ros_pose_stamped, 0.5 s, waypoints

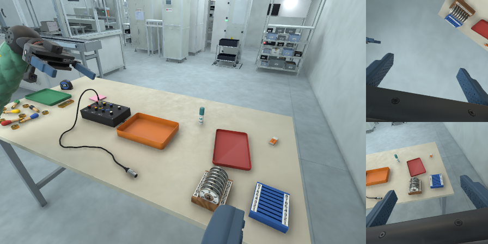R 626 -249 1268, 78 45 -42, 53 -84 8, 110. L 588 366 1165, 44 -84 -30, 77 53 -35, 110. Camera 565 -213 1333, 47 70 -54, 84 -55 2
right_pose: {position: {x: 0.6257, y: -0.2489, z: 1.2682}, orientation: {x: -0.805, y: -0.253, z: -0.523, w: 0.117}}
right_gripper: {position: 0.1100}
left_pose: {position: {x: 0.5880, y: 0.3661, z: 1.1654}, orientation: {x: 0.282, y: 0.756, z: -0.395, w: 0.440}}
left_gripper: {position: 0.1100}

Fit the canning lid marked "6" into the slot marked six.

right_pose: {position: {x: 0.6259, y: -0.2488, z: 1.2685}, orientation: {x: -0.805, y: -0.253, z: -0.524, w: 0.117}}
left_pose: {position: {x: 0.6653, y: 0.3315, z: 1.2352}, orientation: {x: 0.366, y: 0.824, z: -0.159, w: 0.403}}
left_gripper: {position: 0.0790}
